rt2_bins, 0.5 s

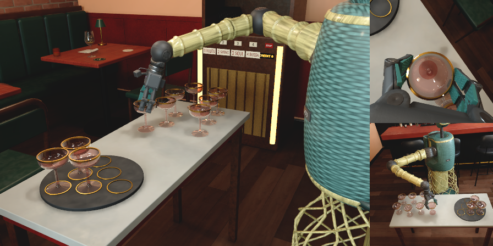R 727 -461 131, 34 7 -94, 22 -98 1, 89. Base. Camera 464 916 621, 7 -92 -38, -100 -6 -2

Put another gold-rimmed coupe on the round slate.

0 142 212 141 130 128 153 65 128 128 128
